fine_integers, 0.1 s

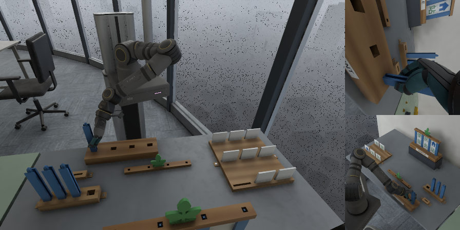R 343 -261 80, -16 -56 -81, 96 -27 -1, 13, tips 11 26 104, 17 52 105, 4 52 105. Base. Camera 999 -217 625, -73 38 -57, 45 90 2
34291,-26054,8000,21386,16297,-6899,1301,1130,2638,10409,1721,5181,10505,369,5216,10491,0,0,0

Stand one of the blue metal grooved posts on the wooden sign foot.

34286,-26161,7590,21384,16332,-6916,8,1312,4039,9956,1750,4378,10243,329,4809,10339,0,-1,0
